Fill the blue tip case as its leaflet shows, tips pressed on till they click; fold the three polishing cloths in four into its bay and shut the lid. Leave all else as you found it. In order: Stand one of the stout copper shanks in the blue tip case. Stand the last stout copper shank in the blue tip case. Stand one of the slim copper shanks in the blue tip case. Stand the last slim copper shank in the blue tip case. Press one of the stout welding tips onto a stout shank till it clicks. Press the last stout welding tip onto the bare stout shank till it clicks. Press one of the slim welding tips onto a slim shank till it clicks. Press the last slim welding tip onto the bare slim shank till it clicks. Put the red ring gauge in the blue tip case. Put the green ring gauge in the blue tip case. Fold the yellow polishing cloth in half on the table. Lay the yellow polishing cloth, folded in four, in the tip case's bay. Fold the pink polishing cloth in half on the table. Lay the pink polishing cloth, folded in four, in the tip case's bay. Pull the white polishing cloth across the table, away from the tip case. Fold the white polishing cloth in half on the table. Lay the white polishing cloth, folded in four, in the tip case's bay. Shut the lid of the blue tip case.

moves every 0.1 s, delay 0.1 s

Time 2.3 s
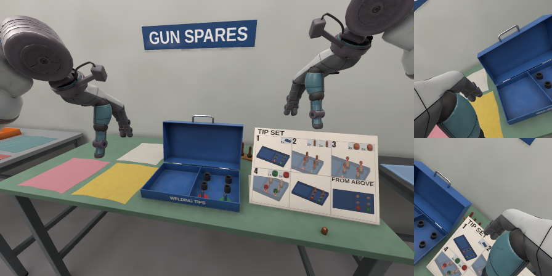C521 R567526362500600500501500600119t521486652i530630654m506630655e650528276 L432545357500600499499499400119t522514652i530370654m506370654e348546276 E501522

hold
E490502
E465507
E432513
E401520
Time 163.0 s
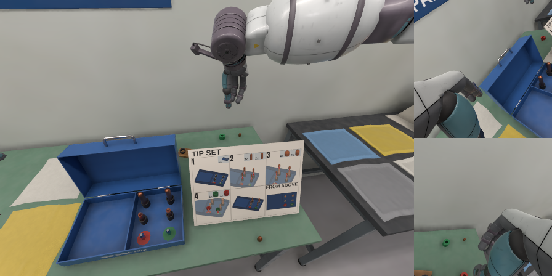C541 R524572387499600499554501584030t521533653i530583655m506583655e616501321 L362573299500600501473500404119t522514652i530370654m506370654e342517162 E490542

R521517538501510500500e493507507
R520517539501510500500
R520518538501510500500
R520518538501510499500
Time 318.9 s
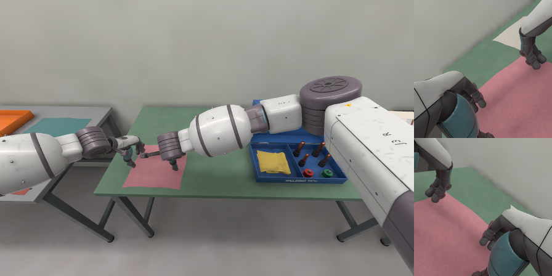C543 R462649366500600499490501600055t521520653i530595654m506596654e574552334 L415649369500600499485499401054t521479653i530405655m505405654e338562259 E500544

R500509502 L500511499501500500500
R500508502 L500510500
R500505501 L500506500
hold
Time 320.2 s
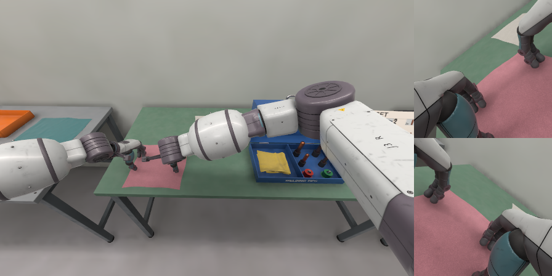C543 R462654367501600500490500600055t521520653i530595654m506596654e572555334 L415654368500600500485500401054t521479653i530405655m505405654e338564260 E500544

R500503500 L500503500
R500503500 L500503500
R500503500 L500504500
R500503500 L500504500
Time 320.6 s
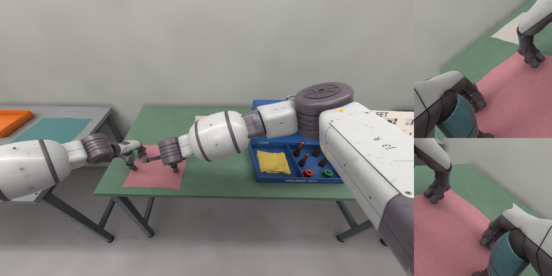C543 R462655367501600500490500600055t521520653i530595654m506596654e572556334 L415656368500600500485500401054t521479653i530405655m505405654e339565260 E500544

R500503501 L500503500
R500503500 L500503500
R500504500
hold
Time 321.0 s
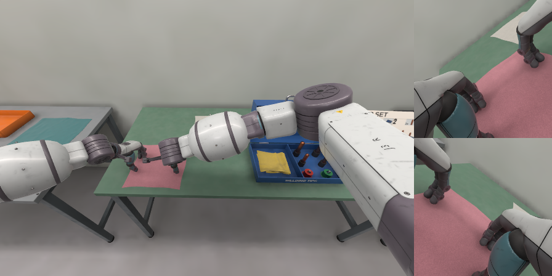C543 R462656367501600500490500600055t521520653i530595654m506596654e572557335 L415657369500600500485500401054t521479653i530405655m505405654e339565260 E500544

hold
L499504501t501501500
hold
L499503500t501501500
Rt500501500
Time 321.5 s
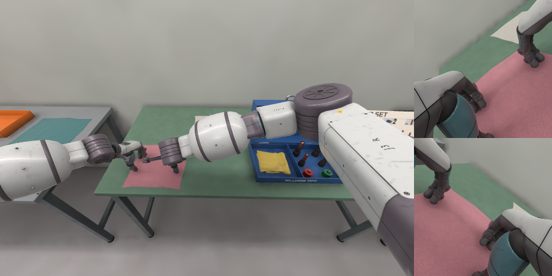C543 R462656367501600500490500600056t521520653i530595654m506596654e572557335 L415657369500600500485500401054t521479653i530404655m505405654e339565261 E500544

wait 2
Ri499501501 Lt500502501
R500503500
R500503500500500500500 L500504501499500501500
Rt501501499i500501500
R501504501 L500503500
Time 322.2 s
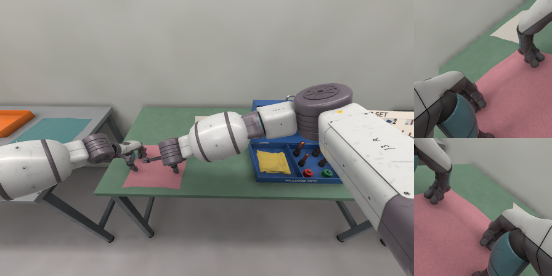C543 R462656367500600500490500599055t521521653i529595655m506596654e572557335 L415657369499600499485499401054t522480654i530405654m505405654e339565261 E500544

hold
Rt500499500
L500504500
Lt500502500
Li501499500
Rt500499501i500502500
Rt499499501
hold
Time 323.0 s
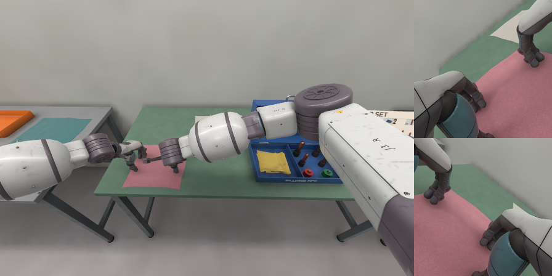C543 R462656367500600501490499599055t522521653i530595655m506596654e572557334 L415657369499600499485499401055t522480654i530405654m505405654e339565261 E500544

Rt499502500i500496500m500497500 Lt500497499i500503500m500503500
Rt500505500i500495500m500495500 Lt500495499i500504500m500505500
Lt500495500
Ri500495500m500495500 Lt500496500i500505500m500505500
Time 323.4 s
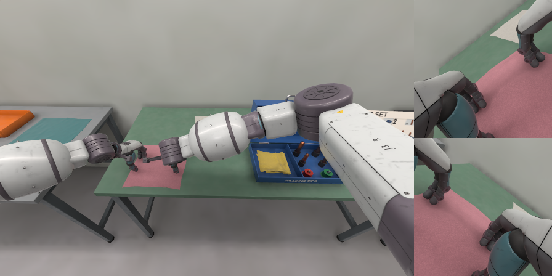C543 R462656367500600500490500600052t522522653i530594655m506594654e572557334 L415657369499600499485499401051t522478653i530406654m505407654e339565261 E500544

Rt500505500i500495500m500495500 L499504500499500500500t500497500m500504500
Ri500495500m499495500 L499504500t500496500i500504500m500505500
Rt500505500i500495500m499495500 Li500504500m500504500
Rt500506500i500495500m500495500 Lt500496500i499504500m500504500
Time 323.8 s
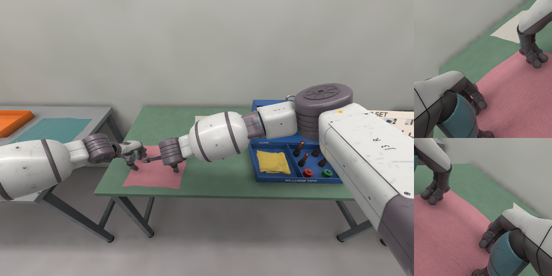C543 R462656367500600500490500600043t522524654i530588655m506587654e572557335 L415657369500600499485499401043t522474653i530409654m505413654e339565261 E500544

Rt500506500i500495500m500495500 Lt500496500i499504500m500504500
Rt500507500i500494500m500495500 Lt500496500i500504500m500504500
Rt500507499i500494500m500495500 Lt500496500i500504500m500504500
Rt500508499i500494500m500495500 Lt500495500i500505500m500505500
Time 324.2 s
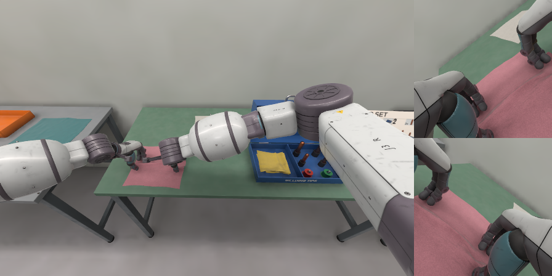C543 R462655367500600500490500599034t521528654i530583655m506581654e572557335 L415657369500600499485499401035t522472653i530413654m505418654e339565261 E500544

Rt500507499i500494500m500495500 Lt500495500i500505500
Rt500505500i500494500m500495500 Lt500495500i500505500m500505500
Rt500504500i500494500m500495500 L499503500t500495500i500505500m500505500
Rt500504500i500493499m500495500 Lt500494500i500505500m500505500
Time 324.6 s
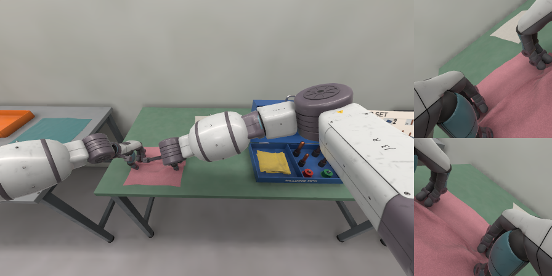C543 R462655368500600501490499600019t522536653i530576655m506575655e572557334 L415656369500600499485499401027t521468654i530419655m505423654e339565261 E500544

Rt500505500i500493499m500495500 Lt500494500i500505500m500505500
Rt500505500i500494500m500495500 Lt500494500i500505500m500505500
Rt500505500i500495500m500495500 L500504501t500493499i500505500m500505500
Rt500506500i500495500m500495500 L500504501t500493499i500505500m500505500
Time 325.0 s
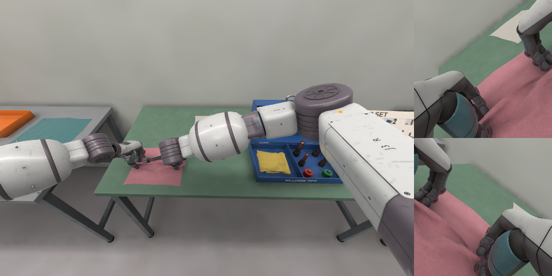C543 R462656367500600500490500600008t522540653i530569655m506569655e572557335 L415656369500600499485498401016t522463654i530424655m505430654e339565261 E500544

Rt500506500i500494500m500494500 Lt500493499i500505500m500505500
Rt500507500i500495500m500495500 Li500505500m500505500
Rt500508499i500496499 Lt500496500i500505500m500505500
R500504501t500509499 Lt500497500i500505500
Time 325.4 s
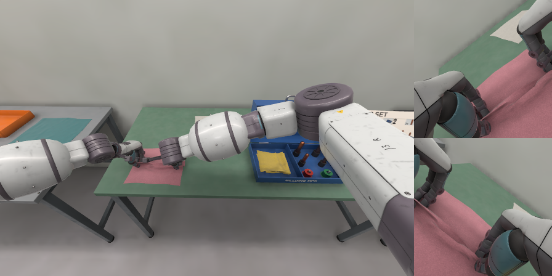C543 R462655367500600500490500599000t522544654i530563655m506562655e572557335 L415656369500600499485499401002t522456653i530431655m505436655e339565261 E500544

Rt500505498i500498499 Lt500496500i500505500
R501504501t501514496i499493498m500496498 L499505500t500495500i500505500
Rt502523492i499488495m501493496 Li500505499
Rt503530489i499484493m501492496 L500504500t500494498i499505498m501503499
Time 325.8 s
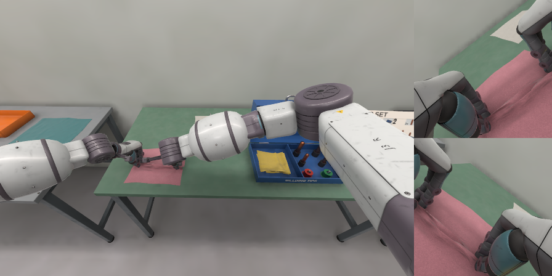C543 R462655367500600500490500600000t521544654i530561654m506560655e572557335 L415656369500600499485499401000t522454654i530435655m505438655e339565261 E500544

R500503501 Lt501485495i499512495m501506497
R500503501 Lt502476491i498517493m501508496
R500504501i492487494 Lt503473490i499517493m501508496
Lt503473490
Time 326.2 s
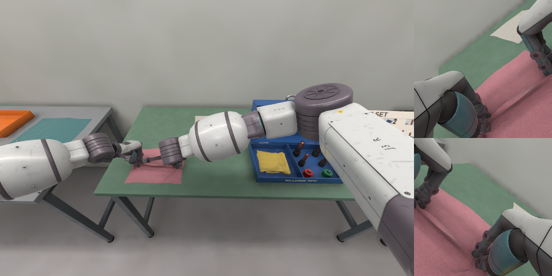C543 R462655367500600500490500600000t522548654i537559654m506559654e572557334 L415656369500600499485499401000t521454654i530438655m506440654e339565261 E500544

hold
Ri498483493
hold
hold
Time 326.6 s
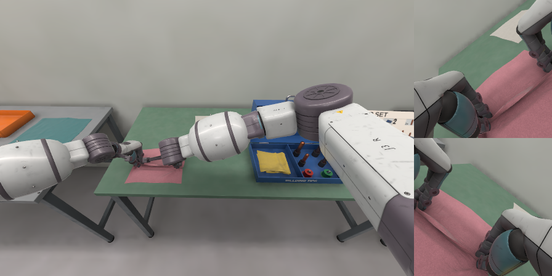C543 R462656367500600500490500600000t520548654i529562655m506560655e572557335 L415656369499600499485498401000t522453654i533438655m506440655e339565261 E500544

hold
hold
R501504500
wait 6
L500503501
hold
hold
L500504500
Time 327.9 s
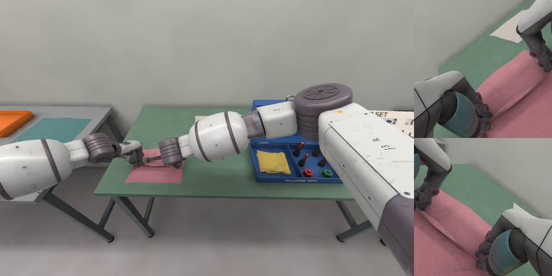C543 R462655367500600500490500600000t520548654i529562655m506560655e572557335 L415656369499600499485498401000t522453654i533438655m506440655e339565261 E500544

hold
hold
hold
R501505500
hold
R501504500
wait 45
R501503500 L500502501
R501500500 L500499501
R500495500 L500494500
R500489501 L500489500501499500500
R500485501 L500484500
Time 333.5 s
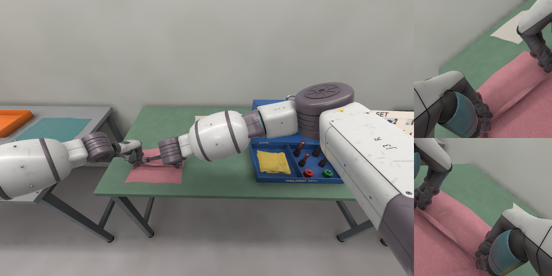C543 R462654367500600500490500600000t520548654i529562655m506560655e572556334 L415655368499600499485499401000t522453654i533438655m506440655e339565260 E500544

R500484501 L501483501501500499500
R500484503 L501483503
R500484505 L500484505
R500484506 L500484507
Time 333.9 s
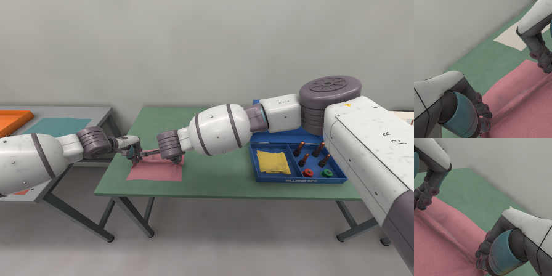C543 R462647368500600500490500600000t520548654i529562655m506560655e573552335 L415648369500600500485500401000t522453654i533438655m506440655e338563259 E500544

R499484507 L500484507
R499484508 L500484507
R500484508 L500484508
R500484508 L500485509e501493505
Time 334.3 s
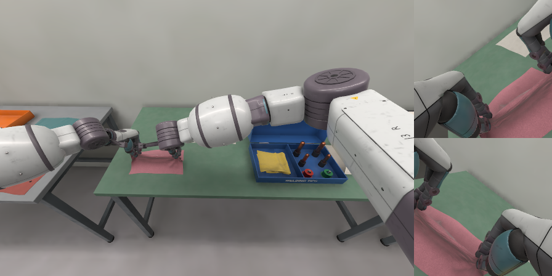C543 R462640371500600500490500600000t520548654i529562655m506560655e574548335 L415641372500600500485500401000t522453654i533438655m506440655e338561260 E500544

R500485509 L500485509
R500486510 L500485509
R500487510 L501487509
R500486511 L500486511
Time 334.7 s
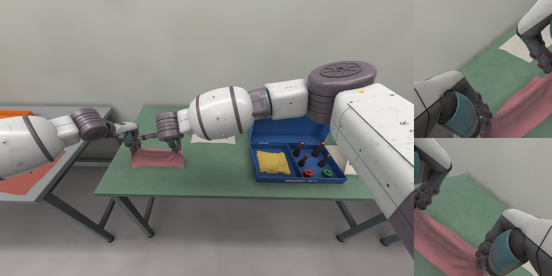C543 R462633376501600500490500600000t520548654i529562655m506560655e574543335 L415634377500600500485500401000t522453654i533438655m506440655e339559263 E500544

R500487512 L500486513
R500488513 L500488513
R500488513 L501488513
R500488513 L500488513
